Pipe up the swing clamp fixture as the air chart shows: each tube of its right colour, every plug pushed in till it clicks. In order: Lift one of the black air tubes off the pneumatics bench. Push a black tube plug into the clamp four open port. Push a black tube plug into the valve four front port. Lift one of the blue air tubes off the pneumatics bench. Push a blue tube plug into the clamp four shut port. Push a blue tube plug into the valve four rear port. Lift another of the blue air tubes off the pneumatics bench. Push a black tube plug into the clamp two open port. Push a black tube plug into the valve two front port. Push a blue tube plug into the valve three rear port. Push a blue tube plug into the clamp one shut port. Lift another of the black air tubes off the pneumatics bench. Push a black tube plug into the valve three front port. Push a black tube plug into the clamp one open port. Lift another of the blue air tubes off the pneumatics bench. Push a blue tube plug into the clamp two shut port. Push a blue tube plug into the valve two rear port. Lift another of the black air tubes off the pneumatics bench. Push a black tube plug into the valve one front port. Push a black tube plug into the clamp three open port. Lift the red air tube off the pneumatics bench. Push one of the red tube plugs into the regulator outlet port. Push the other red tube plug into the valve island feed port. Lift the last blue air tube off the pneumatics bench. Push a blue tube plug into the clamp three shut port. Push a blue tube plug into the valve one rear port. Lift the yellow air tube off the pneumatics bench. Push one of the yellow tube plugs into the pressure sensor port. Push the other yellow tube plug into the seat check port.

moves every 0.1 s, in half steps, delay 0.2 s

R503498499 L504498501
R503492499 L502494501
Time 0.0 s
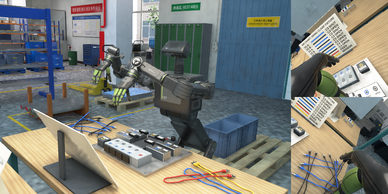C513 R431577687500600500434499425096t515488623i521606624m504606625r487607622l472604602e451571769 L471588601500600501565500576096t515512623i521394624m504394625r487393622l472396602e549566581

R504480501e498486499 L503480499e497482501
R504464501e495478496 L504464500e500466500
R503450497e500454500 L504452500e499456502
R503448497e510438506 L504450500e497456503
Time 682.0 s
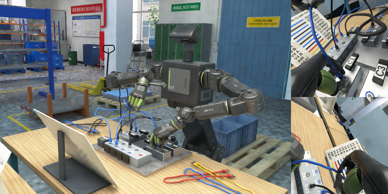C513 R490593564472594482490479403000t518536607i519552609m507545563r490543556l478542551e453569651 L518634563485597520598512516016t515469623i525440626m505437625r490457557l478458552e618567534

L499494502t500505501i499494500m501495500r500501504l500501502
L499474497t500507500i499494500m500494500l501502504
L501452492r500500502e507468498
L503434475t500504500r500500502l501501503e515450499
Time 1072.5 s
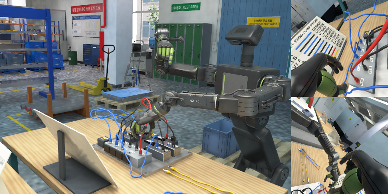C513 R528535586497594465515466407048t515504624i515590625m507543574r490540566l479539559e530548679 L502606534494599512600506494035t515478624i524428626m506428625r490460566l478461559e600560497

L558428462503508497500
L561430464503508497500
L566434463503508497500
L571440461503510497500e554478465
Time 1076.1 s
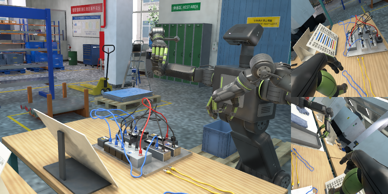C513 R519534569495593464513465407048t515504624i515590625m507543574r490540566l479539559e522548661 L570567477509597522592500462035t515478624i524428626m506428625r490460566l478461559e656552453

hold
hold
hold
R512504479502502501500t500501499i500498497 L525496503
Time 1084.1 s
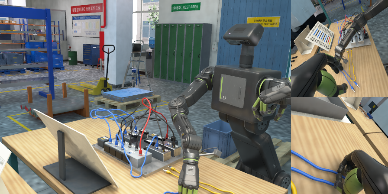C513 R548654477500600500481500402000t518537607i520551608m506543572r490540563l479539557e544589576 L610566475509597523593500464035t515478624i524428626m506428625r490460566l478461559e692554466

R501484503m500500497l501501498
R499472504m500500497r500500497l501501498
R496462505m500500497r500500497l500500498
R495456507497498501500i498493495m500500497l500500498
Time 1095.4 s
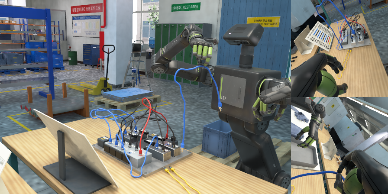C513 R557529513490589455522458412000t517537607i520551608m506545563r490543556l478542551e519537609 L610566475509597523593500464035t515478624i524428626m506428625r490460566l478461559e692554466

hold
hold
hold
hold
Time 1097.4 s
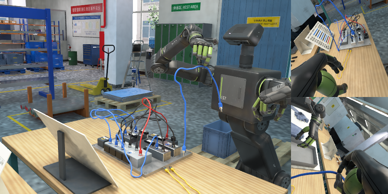C513 R557529513490589455522458412000t517537607i520551608m506545563r490543556l478542551e519537609 L610566475509597523593500464035t515478624i524428626m506428625r490460566l478461559e692554466

hold
hold
hold
hold
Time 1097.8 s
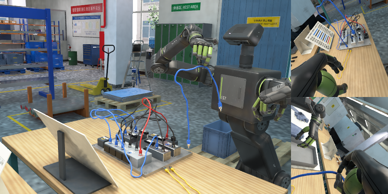C513 R557529513490589455522458412000t517537607i520551608m506545563r490543556l478542551e519537609 L610566475509597523593500464035t515478624i524428626m506428625r490460566l478461559e692554466

hold
hold
hold
hold
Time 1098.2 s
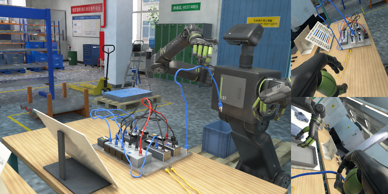C513 R557529513490589455522458412000t517537607i520551608m506545563r490543556l478542551e519537609 L610566475509597523593500464035t515478624i524428626m506428625r490460566l478461559e692554466

hold
hold
hold
hold
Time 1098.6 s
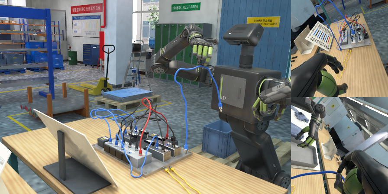C513 R557529513490589455522458412000t517537607i520551608m506545563r490543556l478542551e519537609 L610566475509597523593500464035t515478624i524428626m506428625r490460566l478461559e692554466

hold
hold
hold
hold
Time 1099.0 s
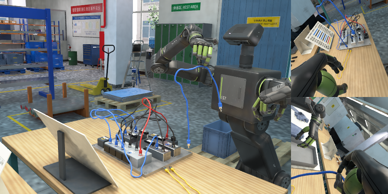C513 R557529513490589455522458412000t517537607i520551608m506545563r490543556l478542551e519537609 L610566475509597523593500464035t515478624i524428626m506428625r490460566l478461559e692554466

hold
hold
hold
hold
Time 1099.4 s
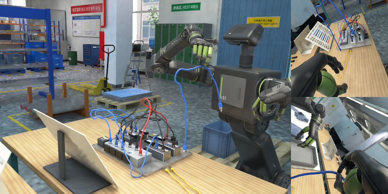C513 R557529513490589455522458412000t517537607i520551608m506545563r490543556l478542551e519537609 L610566475509597523593500464035t515478624i524428626m506428625r490460566l478461559e692554466

hold
hold
hold
hold
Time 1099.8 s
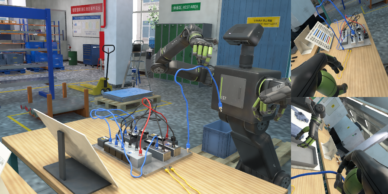C513 R557529513490589455522458412000t517537607i520551608m506545563r490543556l478542551e519537609 L610566475509597523593500464035t515478624i524428626m506428625r490460566l478461559e692554466

hold
hold
hold
hold
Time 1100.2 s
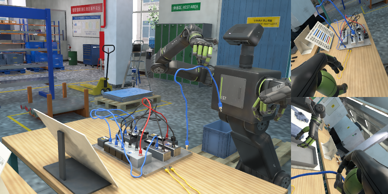C513 R557529513490589455522458412000t517537607i520551608m506545563r490543556l478542551e519537609 L610566475509597523593500464035t515478624i524428626m506428625r490460566l478461559e692554466

hold
hold
hold
hold
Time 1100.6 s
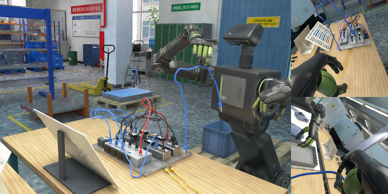C513 R557529513490589455522458412000t517537607i520551608m506545563r490543556l478542551e519537609 L610566475509597523593500464035t515478624i524428626m506428625r490460566l478461559e692554466

hold
hold
hold
hold
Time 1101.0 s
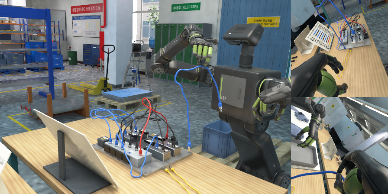C513 R557529513490589455522458412000t517537607i520551608m506545563r490543556l478542551e519537609 L610566475509597523593500464035t515478624i524428626m506428625r490460566l478461559e692554466

hold
hold
R502498507498498499500 L483502511500498500500t500501500
R502496511498496499500 L465508519500496500500
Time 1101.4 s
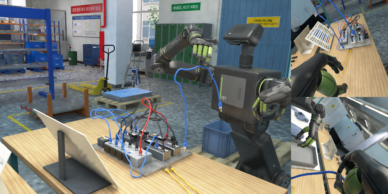C513 R557529513490589455522458412000t517537607i520551608m506545563r490543556l478542551e519537609 L610566475509597523593500464035t515478624i524428626m506428625r490460566l478461559e692554466

R501496515498494499500 L454512525500496500500
R500496517498492499500 L451512526500494500500
R500496522498490499500 L451514526500494500500
R503494525496488499500 L451514526500494500500
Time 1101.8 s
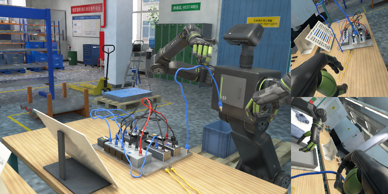C513 R557528515492588454525457413000t517537607i520551608m506545563r490543556l478542551e518539610 L602569478508597523594500466036t515479624i524428626m506428625r490460566l478461559e687554463

R504494529496486499500 L453512527500494500500
R502494533496484499500 L453512527499494502500
R501494535496480499500 L452514529499494502500
R501494537497478497500 L452516531500494500500
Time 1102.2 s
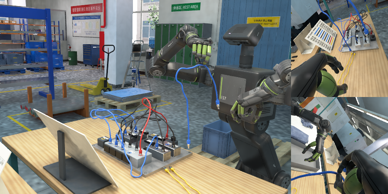C513 R557528520497587451533455417000t517537607i520551608m506545563r490543556l478542551e516543614 L591572483508597524596500471036t515479624i524428626m506428625r490460566l478461559e679553459

R500492539497480497500 L454516531500494500500
R501492541496480499500 L457516535
R504492540494478498500 L460516538499496502500
R502492539494478498500 L461518539501494503500
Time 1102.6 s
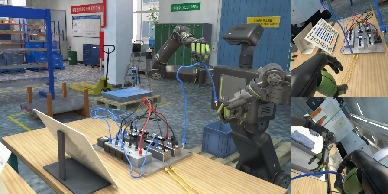C513 R558526528507586449546452425000t517537607i520551608m506545563r490543556l478542551e515548618 L580576490507597524597499475036t515479624i524428626m506428625r490460566l478461559e669554455

R502492539496478499500 L463518539502494501500e460498493
R502492539496478499500 L465520540500494500500
R502492539497478497500 L466518543500494500500
R500494539497480497500 L467520545500494500500
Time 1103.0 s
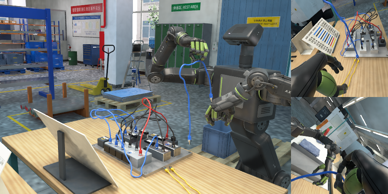C513 R559525536517583447557448436000t517537607i520551608m506545563r490543556l478542551e515554620 L571581498505597525598500479036t515479624i524428626m506428625r490460566l478461559e660554453

R500492539496480499500 L471520547500494500500
R502492539496478499500 L473520547499494502500
R503492536496480499500e500512506 L475520548499494502500
R503494531496482499500 L475522548500496500500
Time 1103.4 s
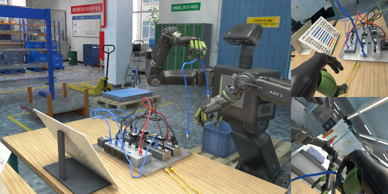C513 R559524543525582448564446445000t517537607i520551608m506545563r490543556l478542551e515558621 L565585507505597525599500483036t515479624i524428626m506428625r490460566l478461559e650555452

R502494529496484499500 L475522548500496500500
R501494526496486499500 L477522547500494500500
R502494522499490497500 L480518541
R504496517500492500500 L485512533500496500500e464498503
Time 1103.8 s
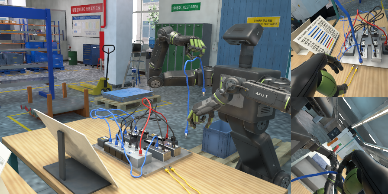C513 R559523549533580449570444456000t517537607i520551608m506545563r490543556l478542551e515560622 L559590517504597525599500487036t515479624i524428626m506428625r490460566l478461559e638557452

R504496512500492500500 L493506519
R503496510
R502498505500498500500
hold
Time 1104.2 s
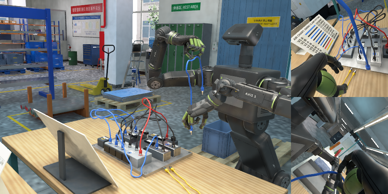C513 R559522553536579451572443461000t517537607i520551608m506545563r490543556l478542551e515561621 L556593522503597526599500489036t515479624i524428626m506428625r490460566l478461559e633556453

hold
R501498503
hold
hold
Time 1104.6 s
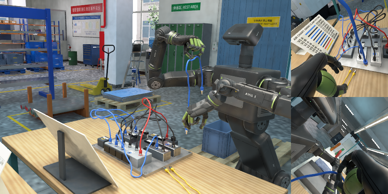C513 R559522553536579451572443461000t517537607i520551608m506545563r490543556l478542551e515561621 L556593522503597526599500489036t515479624i524428626m506428625r490460566l478461559e633556453

hold
hold
hold
hold
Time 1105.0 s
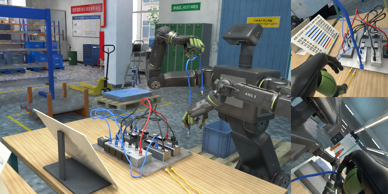C513 R559522553536579451572443461000t517537607i520551608m506545563r490543556l478542551e515561621 L556593522503597526599500489036t515479624i524428626m506428625r490460566l478461559e633556453

hold
hold
hold
hold
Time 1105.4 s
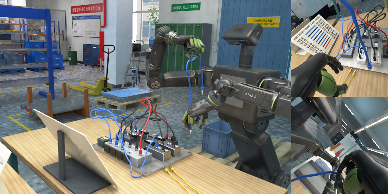C513 R559522553536579451572443461000t517537607i520551608m506545563r490543556l478542551e515561621 L556593522503597526599500489036t515479624i524428626m506428625r490460566l478461559e633556453

hold
hold
hold
hold
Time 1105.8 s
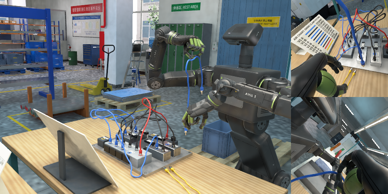C513 R559522553536579451572443461000t517537607i520551608m506545563r490543556l478542551e515561621 L556593522503597526599500489036t515479624i524428626m506428625r490460566l478461559e633556453

hold
hold
hold
hold
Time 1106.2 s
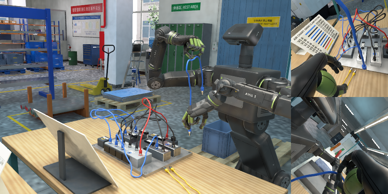C513 R559522553536579451572443461000t517537607i520551608m506545563r490543556l478542551e515561621 L556593522503597526599500489036t515479624i524428626m506428625r490460566l478461559e633556453

hold
hold
hold
hold
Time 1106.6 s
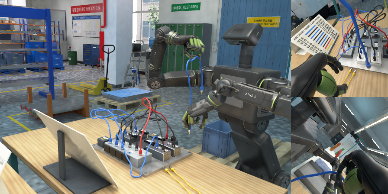C513 R559522553536579451572443461000t517537607i520551608m506545563r490543556l478542551e515561621 L556593522503597526599500489036t515479624i524428626m506428625r490460566l478461559e633556453

hold
hold
hold
hold
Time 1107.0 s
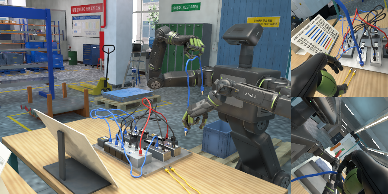C513 R559522553536579451572443461000t517537607i520551608m506545563r490543556l478542551e515561621 L556593522503597526599500489036t515479624i524428626m506428625r490460566l478461559e633556453

hold
hold
hold
hold
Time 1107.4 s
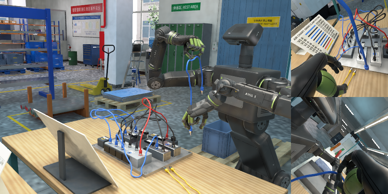C513 R559522553536579451572443461000t517537607i520551608m506545563r490543556l478542551e515561621 L556593522503597526599500489036t515479624i524428626m506428625r490460566l478461559e633556453

hold
hold
hold
hold
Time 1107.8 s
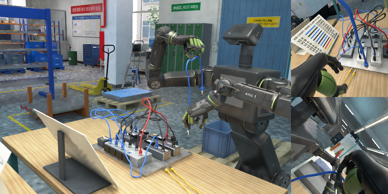C513 R559522553536579451572443461000t517537607i520551608m506545563r490543556l478542551e515561621 L556593522503597526599500489036t515479624i524428626m506428625r490460566l478461559e633556453

hold
hold
hold
hold
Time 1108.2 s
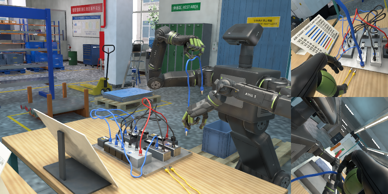C513 R559522553536579451572443461000t517537607i520551608m506545563r490543556l478542551e515561621 L556593522503597526599500489036t515479624i524428626m506428625r490460566l478461559e633556453

hold
hold
hold
hold
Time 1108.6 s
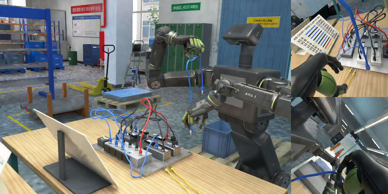C513 R559522553536579451572443461000t517537607i520551608m506545563r490543556l478542551e515561621 L556593522503597526599500489036t515479624i524428626m506428625r490460566l478461559e633556453

hold
hold
hold
hold
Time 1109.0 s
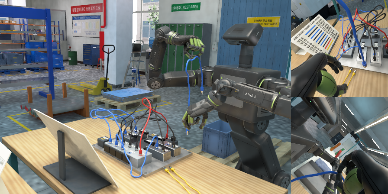C513 R559522553536579451572443461000t517537607i520551609m506545563r490543556l478542551e515561621 L556593522503597526599500489036t515479624i524428626m506428625r490460566l478461559e633556453

hold
hold
hold
hold
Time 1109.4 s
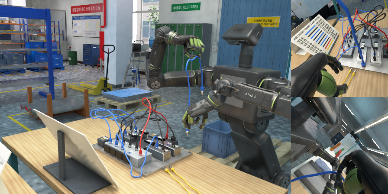C513 R559522553536579451572443461000t517537607i520551609m506545563r490543556l478542551e515561621 L556593522503597526599500489036t515479624i524428626m506428625r490460566l478461559e633556453

hold
hold
hold
hold
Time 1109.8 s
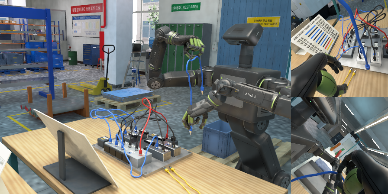C513 R559522553536579451572443461000t517537607i520551608m506545563r490543556l478542551e515561621 L556593522503597526599500489036t515479624i524428626m506428625r490460566l478461559e633556453

hold
hold
hold
hold
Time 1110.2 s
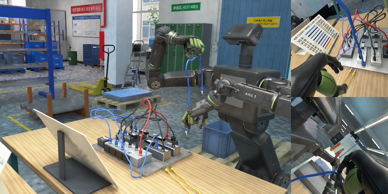C513 R559522553536579451572443461000t517537607i520551608m506545563r490543556l478542551e515561621 L556593522503597526599500489036t515479624i524428626m506428625r490460566l478461559e633556453

hold
hold
hold
hold
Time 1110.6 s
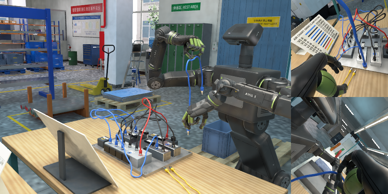C513 R559522553536579451572443461000t517537607i520551608m506545563r490543556l478542551e515561621 L556593522503597526599500489036t515479624i524428626m506428625r490460566l478461559e633556453

hold
L501508524502500501500
L498518549
L497524568503500499500
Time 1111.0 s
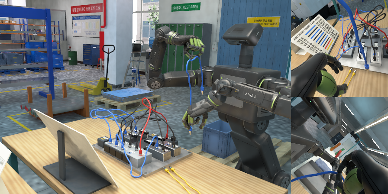C513 R559522553536579451572443461000t517537607i520551609m506545563r490543556l478542551e515561621 L556593522503597526599500489036t515479624i524428626m506428625r490460566l478461559e632557453

R500498504498500499500 L499528575503500499500
L502528572504500501500
L504526562
L505524543502500501500
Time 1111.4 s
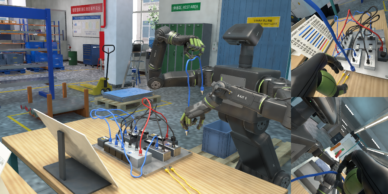C513 R559522553537579451572442461000t517537607i520551609m506545563r490543556l478542551e515561621 L555599537503596528599500489036t515479624i524428626m506428625r490460566l478461559e620561457

L505522526t500499500i500501500
L509514510t500495499i500503499m500502499
L514504501t500499500i500501500m501500500
L513498499t500494499i499503499m500503499r500500499
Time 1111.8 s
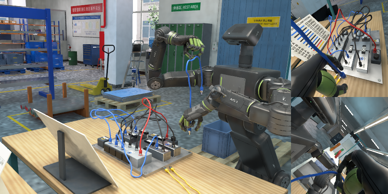C513 R559522553537579451572442461000t517537607i520551609m506545563r490543556l478542551e515561621 L556604545503596529599500489033t515477624i524429625m506429625r490460566l478461559e615565459

L513496501t501489498i499505499m500505499r500500497l501500498
L511498500t500502500i500499500m500499500r500500501l501500501
L508498501t500505501i501498501m500499501
Lm500498501
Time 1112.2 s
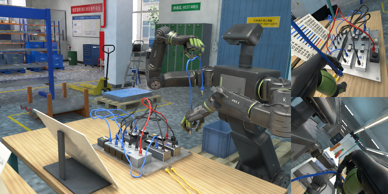C513 R559522553537579451572442461000t517537607i520551608m506545563r490543556l478542551e515561621 L559604544503596529599501489022t516470623i523433624m506432624r491460564l479461558e616565459

L502498501
hold
hold
hold
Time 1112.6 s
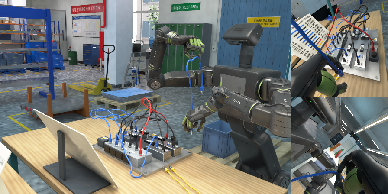C513 R559522553537579451572442461000t517537607i520551609m506545563r490543556l478542551e515561621 L559604544503596529599501489031t515476624i524430625m506430625r490460566l479461560e617565458

hold
hold
L504500500
hold
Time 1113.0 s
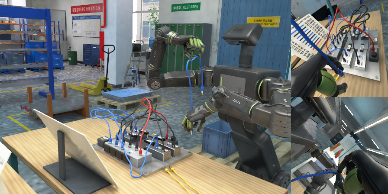C513 R559522553537579451572442461000t517537607i520551609m506545563r490543556l478542551e515561621 L559604544503596529599501489032t515476624i524430625m506430625r490460566l479461560e617565458

L502498501
hold
hold
hold
